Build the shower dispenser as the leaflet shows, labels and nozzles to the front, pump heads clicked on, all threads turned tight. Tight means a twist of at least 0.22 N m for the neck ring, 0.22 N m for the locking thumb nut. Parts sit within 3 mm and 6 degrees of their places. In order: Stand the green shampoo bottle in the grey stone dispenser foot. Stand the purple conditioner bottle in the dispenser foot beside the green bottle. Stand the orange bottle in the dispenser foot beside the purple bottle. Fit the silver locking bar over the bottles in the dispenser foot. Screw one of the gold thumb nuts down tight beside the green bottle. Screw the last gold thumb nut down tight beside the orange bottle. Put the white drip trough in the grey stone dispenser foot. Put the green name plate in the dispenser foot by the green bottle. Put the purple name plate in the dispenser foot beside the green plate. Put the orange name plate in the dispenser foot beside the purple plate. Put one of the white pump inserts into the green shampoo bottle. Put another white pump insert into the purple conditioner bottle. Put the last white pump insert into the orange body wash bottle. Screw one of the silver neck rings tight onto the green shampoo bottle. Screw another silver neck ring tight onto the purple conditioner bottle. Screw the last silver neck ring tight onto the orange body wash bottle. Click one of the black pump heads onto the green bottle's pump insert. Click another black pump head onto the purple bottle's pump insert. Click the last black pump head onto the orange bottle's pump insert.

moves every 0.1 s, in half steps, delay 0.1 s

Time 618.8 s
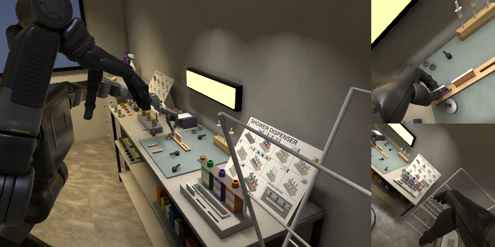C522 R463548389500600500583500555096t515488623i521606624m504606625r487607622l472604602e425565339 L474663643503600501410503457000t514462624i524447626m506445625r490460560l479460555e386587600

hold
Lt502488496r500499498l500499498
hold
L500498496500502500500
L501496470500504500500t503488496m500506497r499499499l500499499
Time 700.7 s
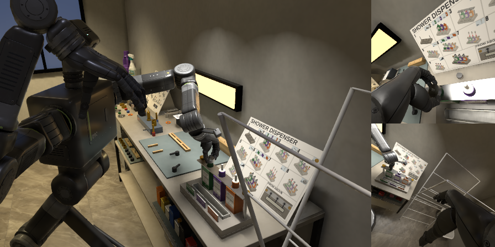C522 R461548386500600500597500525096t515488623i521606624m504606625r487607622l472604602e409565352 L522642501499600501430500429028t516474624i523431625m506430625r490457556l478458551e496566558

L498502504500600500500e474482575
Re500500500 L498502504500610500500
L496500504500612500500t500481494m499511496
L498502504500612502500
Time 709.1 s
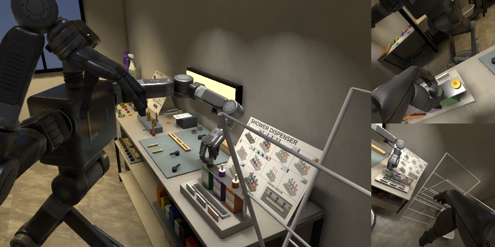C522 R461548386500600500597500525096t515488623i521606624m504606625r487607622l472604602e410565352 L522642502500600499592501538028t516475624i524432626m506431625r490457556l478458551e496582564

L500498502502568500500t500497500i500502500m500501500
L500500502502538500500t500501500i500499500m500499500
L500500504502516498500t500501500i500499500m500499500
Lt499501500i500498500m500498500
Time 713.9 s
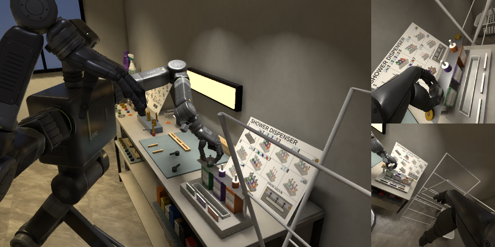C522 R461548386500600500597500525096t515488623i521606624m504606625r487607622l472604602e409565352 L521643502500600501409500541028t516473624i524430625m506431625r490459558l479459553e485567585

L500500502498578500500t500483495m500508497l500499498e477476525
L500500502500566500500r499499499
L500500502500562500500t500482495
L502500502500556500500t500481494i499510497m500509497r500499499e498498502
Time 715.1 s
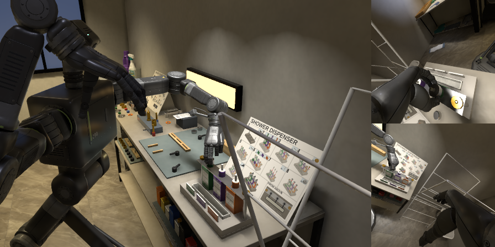C522 R461548386500600500597500525096t515488623i521606624m504606625r487607622l472604602e410565352 L522643502500600500540500592028t515474624i524430625m506431625r490457556l478458551e487583582

L498500498502614500500i498511497
L498500500500614500500e543500396
L498500500500612500500e535488398
L498498500502592498500t500489497i499505499m500505498
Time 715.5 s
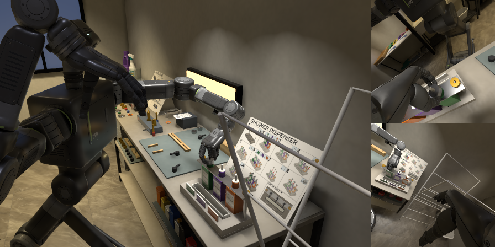C522 R462548386500600500597500525096t515488623i521606624m504606625r487607622l472604602e410565352 L522643502499600498594501533028t515474624i524431625m506431625r490457556l478458551e496583562

L498498502502560498500t500499500i500499500m500499500
L498498502502530498500t500501500i500499500
Lt499501500i500498500m500498500
Lt499501500i500498500m500497500
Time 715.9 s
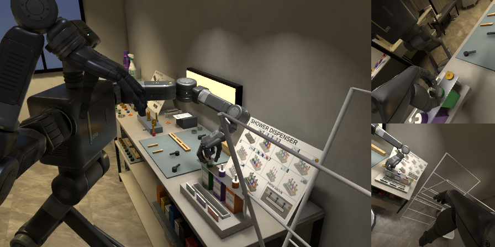C522 R461548386500600500597500525096t515488623i521606624m504606625r487607622l472604602e410565352 L522643501499600499600501505032t516477624i524429625m506430625r490457556l478458551e498583555

Lt499501500i500497500m500497500
L500500502t499503499m500497500
hold
Lt500501500
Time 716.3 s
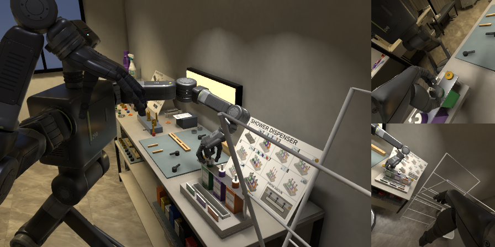C522 R461548386500600500597500525096t515488623i521606624m504606625r487607622l472604602e410565352 L522643501500600500600500505038t515479624i524426625m506426625r490457556l478458551e498583555

L500500502t500501500r500501501l500501501
Lr500501502
Lt500501500r500502506l501502505
Li500499500r500501504l501501504
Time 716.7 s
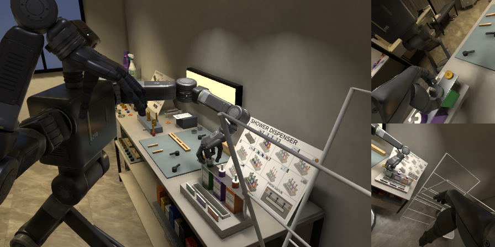C522 R461548386500600500597500525096t515488623i521606624m504606625r487607622l472604602e410565352 L522643501500600500600500505039t515480624i524426625m506426625r490458559l478460553e498583555

Lr500501507l501502504
L498498504500496500500r500501505l501501503
L498498504500476500500r500501503
L500498504500450500500r500500501e492498538
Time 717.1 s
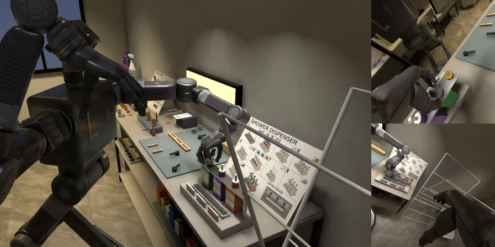C522 R461548386500600500597500525096t515488623i521606624m504606625r487607622l472604602e410565352 L522643501500600500599500512040t515480624i524425625m506426625r490460565l479462558e497583556

L500498504500420500500r500500501l500500501
L498498504498398500500e472498591
L498498506498390500500
L498496506498386500500l500499501e455488600
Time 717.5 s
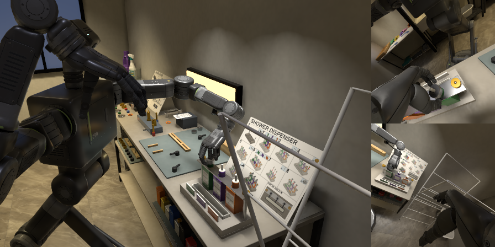C522 R461548386500600500597500525096t515488623i521606624m504606625r487607622l472604602e409565352 L522643502500600501569500572040t515481624i524425625m506426625r490460566l479462559e492583573

L498498502498388500500
L498496502498392498500
L498496500498408498500e463460554
L498496500498422498500
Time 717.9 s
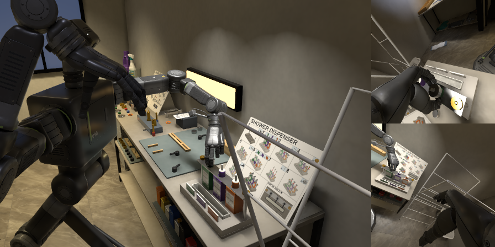C522 R461548386500600500597500525096t515488623i521606624m504606625r487607622l472604602e409565352 L522643502500600501500499600040t515481624i524425625m506426625r490460566l479461560e483577589

L498498502498432500500
L498498502498436500500
L498498500500438500500e492484506
L498498500500438500500
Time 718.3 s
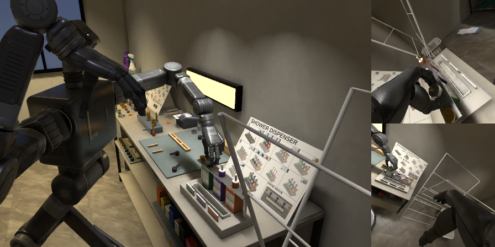C522 R461548386500600500597500525096t515488623i521606624m504606625r487607622l472604602e410565352 L522643502500600500454500589040t515481624i524425625m506426625r490460566l479461560e481571591

L498498500500436500500
L500498502500432500500
L500498500500422500500
L500498500498414498500
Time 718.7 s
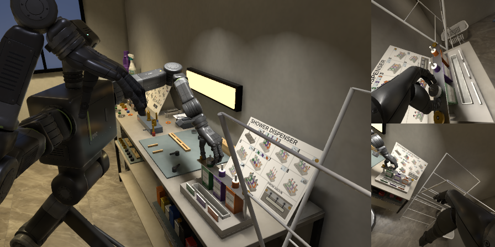C522 R461548386500600500597500525096t515488623i521606624m504606625r487607622l472604602e410565352 L521643502499600501417499555040t515481624i524425625m506426625r490460566l479461560e482573590

L500498498500402498500e541512442
L502498500500392500500e550504416
L500498498500386500500
L500500500502394500500t500498500i500503500m500503500
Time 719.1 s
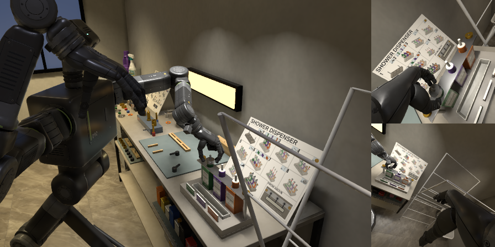C522 R461548386500600500597500525096t515488623i521606624m504606625r487607622l472604602e410565352 L522643502500600499402500482040t515481624i524425625m506426625r490460566l479461560e491575575

L498500500502428500500t500496500i500504500m500505500e527508431
L498500502502460502500i500504500
Lt500497500i500504500m500505500
L498498504500496500500t500497500i500504500
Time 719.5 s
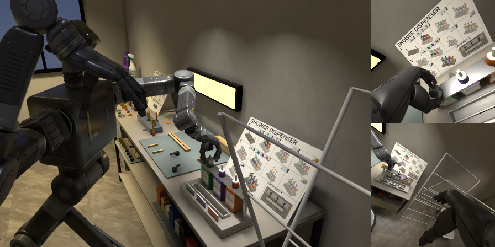C522 R461548386500600500597500525096t515488623i521606624m504606625r487607622l472604602e410565352 L522643502500600500414500448032t515477624i524430625m506430625r490460566l479461560e495577565

L498498502t501500500i499500500m500501500
L498500502500506500500t502483496i499506498m500507497r500500498l500500498
L498500502500528500500t503469489i498513496m499514494r500500497
L500498502500554500500t503465487i498516495m499516493r500500497l501500497
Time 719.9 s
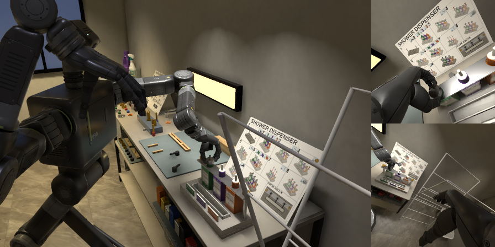C522 R461548386500600500597500525096t515488623i521606624m504606625r487607622l472604602e410565352 L522643501500600500410500456028t516474624i524431625m506432625r490460564l479461558e494576567

L500498504500582500500t502469489r500500497e471486567
L498498504500602500500i498516495r500500497l501499498
L498498504500612500500t501472490i499515496m500515494r500500497l500500498
L500498504500610500500t500475492i499513497m500513496r500500497l500500498e450492578
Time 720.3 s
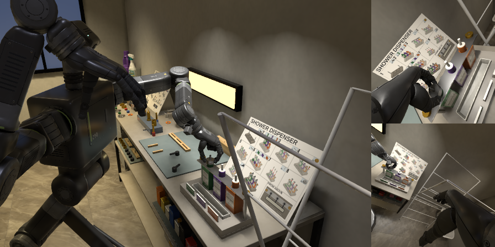C522 R461548386500600500597500525096t515488623i521606624m504606625r487607622l472604602e410566352 L521643502500600501403500523027t516474624i524432625m506432625r490460561l479460555e487575584

L500498502498594500500t500478493i499512497m500512496l500500498e464476548
L500500502498580500500t500480494i498511497m500511496r500499497l500499498
L498500502498572500500t499484496i499509498m500509497l500499498
L500500502498566500500t499485496i499508498l500499498
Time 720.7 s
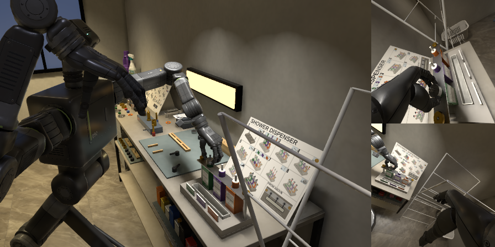C522 R461548386500600500597500525096t515488623i521606624m504606625r487607622l472604602e409565352 L521643502500600501435500576028t515474624i524432625m506432625r490459558l479459552e481570591

L502500502500560500500t499485496m500508497r499499499
L502500502500560500500l500499499
L500498502500562500500t500484496m500509497r500499499e506532496
L500498502500568500500t500483495r500499499
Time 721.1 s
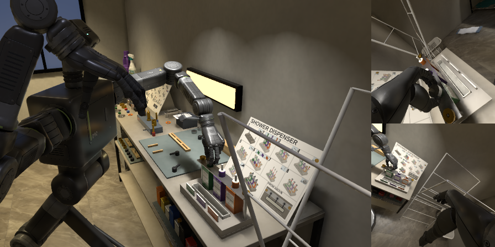C522 R461548386500600500597500525096t515488623i521606624m504606625r487607622l472604602e409565352 L522643502501600501474499596028t515475624i524432625m506432625r490458556l478458551e481573591

L500500502500574500500t500485496m500508497r500499499
L500500500498582500500t500483495m500509497
L500500500500598500500t500481495i498509498m500510497
L500500500500608500500t500480495e548520420
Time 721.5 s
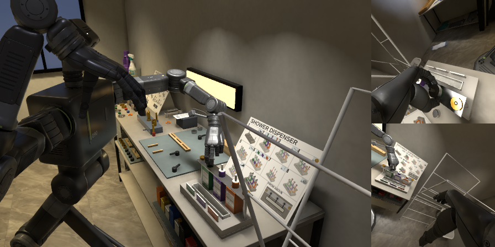C522 R461548386500600500597500525096t515488623i521606624m504606625r487607622l472604602e409565352 L522643502501600500534500594028t515475624i524432625m506432625r490457556l478458551e487581583

L500498500500614500500t500480494
L500498500502614500500t500481494
L498500500502614500500e537500394
L498500500502604500500t500488497i499506499m500507498
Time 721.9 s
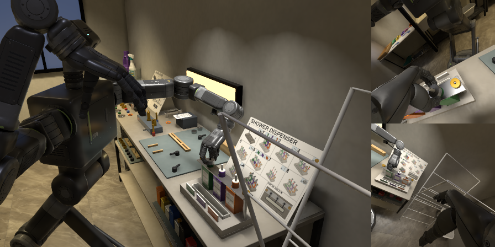C522 R462548386500600500597500525096t515488623i521606624m504606625r487607622l472604602e410565352 L522643502499600499592501539028t515474624i523432625m506432625r490457556l478458551e496583563

L500498502502572498500t500497500i500501500m500502500
L500498502502538498500t500501500i500499500m500499500
L500498502502514498500t499501500i500499500m500498500
Lt499501500i500498500m500498500
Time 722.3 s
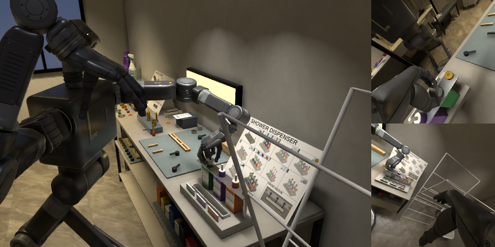C522 R461548386500600500597500525096t515488623i521606624m504606625r487607622l472604602e409565352 L522643501499600500600501505032t516477624i523430625m506430626r490457556l478458551e498583555

Lt499502500i500498500m500497500
Lt500504500i500496500m500495500r500501502l500501501
Lr500503503l501503503
Lr500502506l500501504
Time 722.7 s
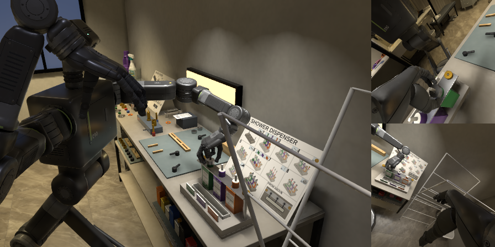C522 R461548386500600500597500525096t515488623i521606624m504606625r487607622l472604602e409565352 L522643501500600500600500505039t515480624i524426625m506425626r490459558l478460552e498583554

Lr500501504l500501503
Lm501500499r500500503l500499504
Lr500500502
Lr500500502
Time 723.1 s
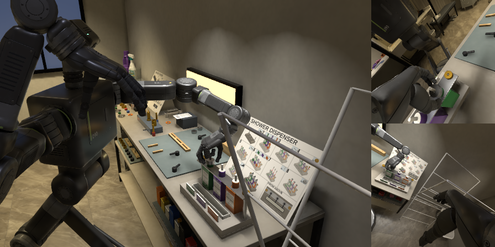C522 R461548386500600500597500525096t515488623i521606624m504606625r487607622l472604602e409565352 L522643501500600500600500505041t515481624i524425625m506425625r490460562l478460557e498583554

Lr500500502l500500501
Lr500500502
L498498504498482500500r500500502l500501501
L498498504498458500500e494496534
L498498504500428500500
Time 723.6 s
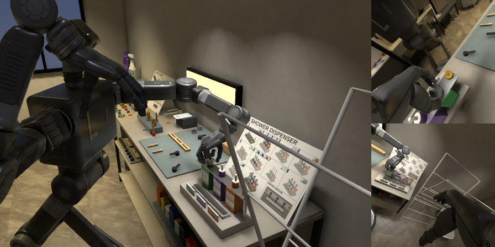C522 R461548386500600500597500525096t515488623i521606624m504606625r487607622l472604602e409565352 L522643501500600500599500515041t515481624i524425625m507425625r490460565l478460558e497582558

L498498504500404500500l501500501
L498498506498390500500e465498600
L498498504498386500500
L498496502498388500500e454480592
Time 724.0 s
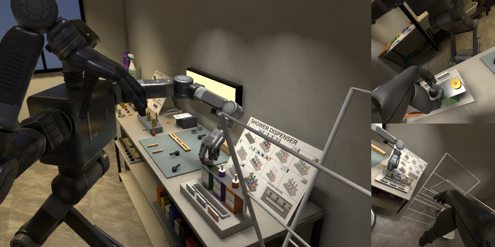C522 R461548386500600500597500525096t515488623i521606624m504606625r487607622l472604602e409565352 L522643502500600500566500575041t515481624i523425625m507425625r490460566l479460559e490582577

L498498502498390498500
L498496502498402498500e459464562
L496496502498420500500
L498496500498432500500e481458521
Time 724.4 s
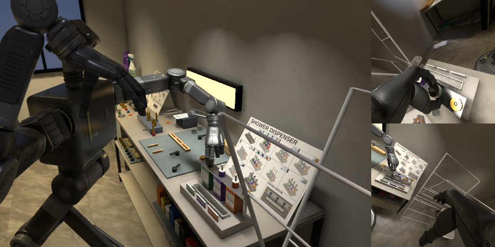C522 R461548386500600500597500525096t515488623i521606624m504606625r487607622l472604602e410565352 L522643502500600501497499600041t515481624i523425625m507425625r490460566l479460559e483575589

L498498500498436500500
L498498500500440500500e494474506
L496500502500440500500e496498508
L498498502500440500500
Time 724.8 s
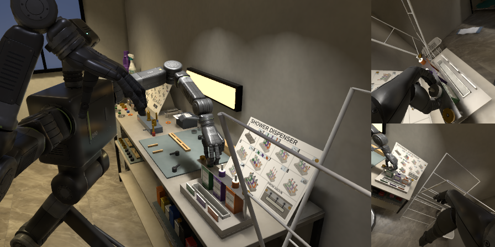C522 R461548386500600500597500525096t515488623i521606624m504606625r487607622l472604602e410566352 L521643502500600501453499588041t515481624i523425625m507425625r490460566l479460559e481570591

L500498500500436500500
L502498500500426500500
L500498500500418498500
L500498498500408498500
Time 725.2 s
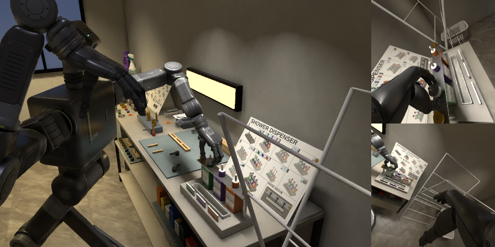C522 R461548386500600500597500525096t515488623i521606624m504606625r487607622l472604602e410566352 L521643502500600501416499555041t515481624i523425625m507425625r490460566l479460559e483572588

L500498498500396500500e545508430
L500500500500388500500e550504410
L500500500500388498500i500501500
L498502500502408500500t500495500i500505500m500504500
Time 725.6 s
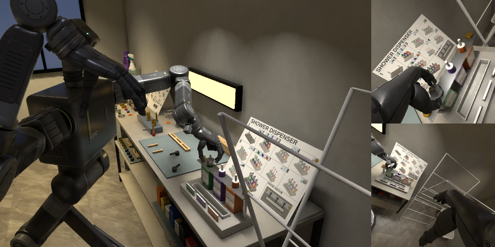C522 R461548386500600500597500525096t515488623i521606624m504606625r487607622l472604602e409565352 L521643502500600499402500482041t515481624i523425625m507425625r490460566l479460559e493575572

L498498500502446502500e518504451
L498500502502474502500i500505500m500504500
L498500504t500496500i500504500m500504500
Lt500501500i500501500m500504500
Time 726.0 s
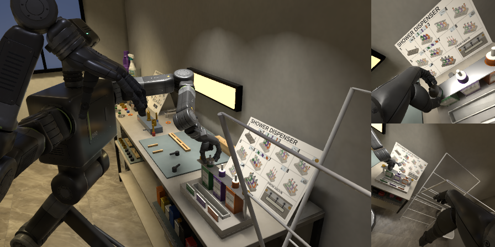C522 R461548386500600500597500525096t515488623i521606624m504606625r487607622l472604602e409565352 L521643501500600500414500448032t515477624i524431626m507429625r490460566l479460559e495576565

Lt500493499i500505499m500503499
L498500502500516500500t502478494i499512497m499509497r500499498l500500498
L498500502500540500500t503470489i498515495m499513495r500500497
L498500504500570500500t502474491i498513496m499511496r500500497l501500497
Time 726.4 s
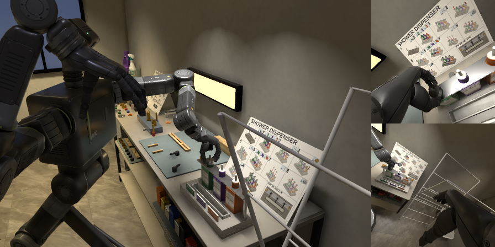C522 R461548386500600500597500525096t515488623i521606624m504606625r487607622l472604602e409565352 L521643501500600501410500455028t516474624i524432625m506431625r490460565l479460558e494575568

L500498506500594500500t501476492i498514496m500512496r500500497e464484582
L500498504498608500500t501477493r500500497l501500498
L498498504498612500500r500500497l500500498
L498498504500604500500t501479494i498513497m500511497r500500497l500500498e457484564
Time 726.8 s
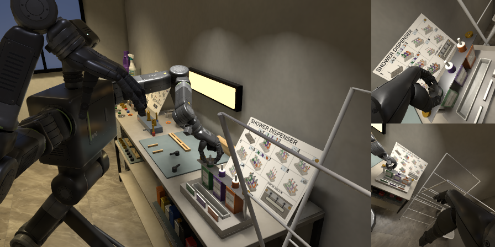C522 R461548386500600500597500525096t515488623i521606624m504606625r487607622l472604602e410565352 L521643502500600501403500522028t516474624i524432625m506431625r490460561l479460555e485573585

L500500504500588500500t500481494i498512497m500510497l500500498e470474539
L500500502498574500500t500483495i498511497m500509497r500499498l500499498
L500500502498568500500t500485496i499510498m500508498r500499498l500499498
L500500502498564500500i499509498m500507498
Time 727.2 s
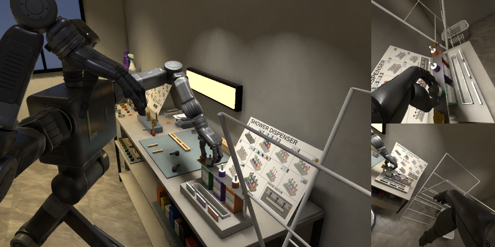C522 R461548386500600500597500525096t515488623i521606624m504606625r487607622l472604602e409565352 L521643502501600501435500576028t516474624i524432625m506431625r490460558l479460553e481569591

L502500502500560500500r499499499l500499499
L502500502500556500500l500499499e504530500
L500500502500562500500t500485497r500499499
L500500502500570500500
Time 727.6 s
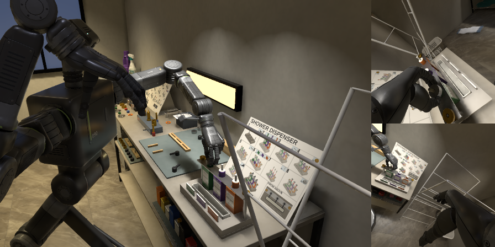C522 R461548386500600500597500525096t515488623i521606624m504606625r487607622l472604602e410566352 L522644502501600500472500596028t515475624i524432626m507431625r490459557l478458551e482573591

L500498502500574500500
L500500500500584502500t500486496r499498499e530530457
L500500500500600500500i499508498m500506498
L500500500500612500500t500487497e548520414
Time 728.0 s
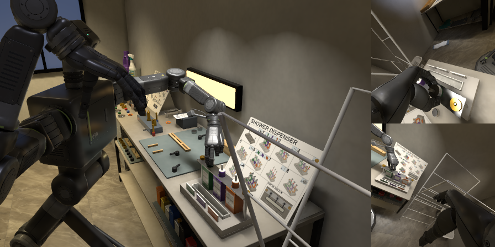C522 R461548386500600500597500525096t515488623i521606624m504606625r487607622l472604602e410565352 L522643502500600500530500596028t515475624i524432626m507431625r490457556l478458551e488580582

L500500500500614500500
L500500500500612500500t500485496m500507498e541504398
L498500500500614500500
L498498500502594498500t500492498i499504499m500503499
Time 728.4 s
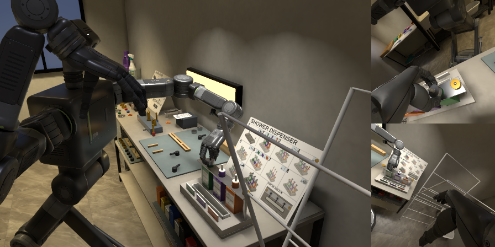C522 R461548386500600500597500525096t515488623i521606624m504606625r487607622l472604602e409565352 L522644502500600499590501543028t515475624i524432625m507431625r490457556l478458551e496582562

L498498500502560498500t500501500i499500500m499500500
L500498502502528498500i500499500m500499500
L500500502502510498500t499501500i500498500m500498500
L500500504t499501500i500498500m500497500
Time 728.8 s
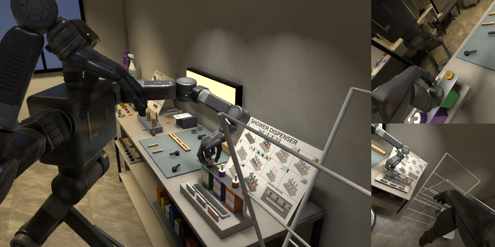C522 R461548386500600500597500525096t515488623i521606624m504606625r487607622l472604602e409565352 L522643501499600499600501506032t516477624i524431626m506430625r490457556l478458551e498582555

Lt499502500i500497500m500497500
Lt499504500i500495500m500497500r500502504l501502502
Ll501503503
Lr500502507l500502505
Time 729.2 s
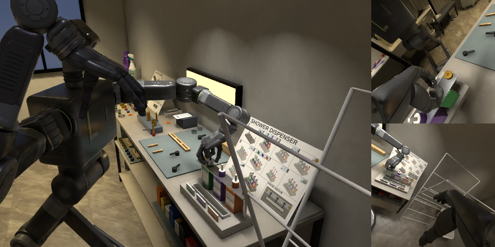C522 R461548386500600500597500525096t515488623i521606624m504606625r487607622l472604602e409565352 L522644501500600500600500505039t515480624i524426626m506426625r490458558l478460552e498582555

L498498502500494500500r500500504
L498498502500474500500r500500504l500500503e497494518
L498498504500448500500
L500498506498420500500r500500502l501500502
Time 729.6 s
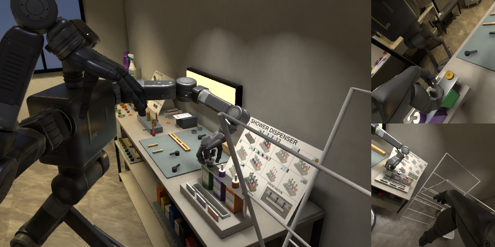C522 R461548386500600500597500525096t515488623i521606624m504606625r487607622l472604602e409565352 L522644501500600500598500518041t515481624i524425626m506426625r490459563l478461557e497582559

L500498504498400500500r500500502e472498591
L498498504498390500500l501500502
L498496504498388500500r500501501
L498496502498390500500l500500501e452480590
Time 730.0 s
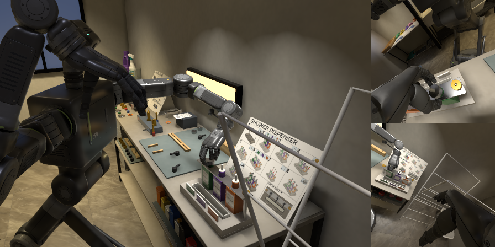C522 R461548386500600500597500525096t515488623i521606624m504606625r487607622l472604602e410565352 L522644502500600500561500579041t515481624i524425626m506426625r490459566l479461559e490581578

L498496502498394498500
L498496500498410498500e464460552
L498498500498426500500
L498498500498434500500e485454515
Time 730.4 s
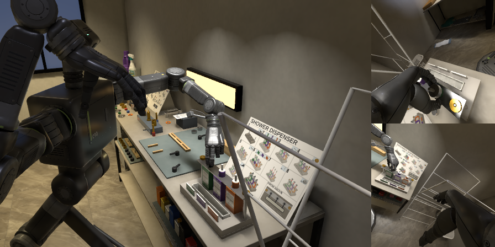C522 R461548386500600500597500525096t515488623i521606624m504606625r487607622l472604602e409565352 L522644502500600500494500600041t515481624i524425626m506426625r490460566l479461560e483574589

L498500502500436500500
L498498502500440500500e494480506
Re502502500 L496498500500442500500e494514510
L498500500500440500500e498538510
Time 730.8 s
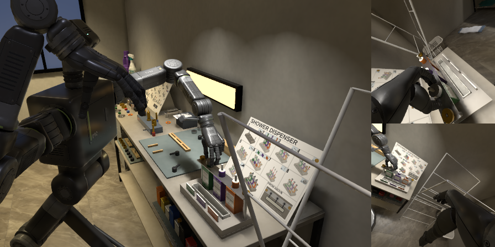C522 R461548386500600500597500525096t515488623i521606624m504606625r487607622l472604602e410565352 L521644502500600500451500587041t515481624i524425626m506426625r490460566l479461560e481570591

L500498500500430500500e502558506
L502498502500418498500e510572490
L502496502498426498500t500495500i500506500m500505500e513558485
L500498500498452498500
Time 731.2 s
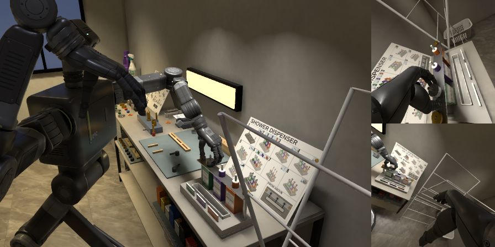C522 R461548386500600500597500525096t515488623i521606624m504606625r487607622l472604602e409565352 L521644502500600500414500551041t515481624i524425626m506426625r490460566l479461560e482582590

L500498500500476498500t500495500i500506500m500505500
L500500500502490500500t500496500i500506500m500501500
Lt500501500i500506500
Lt501493499i499504499m500505499
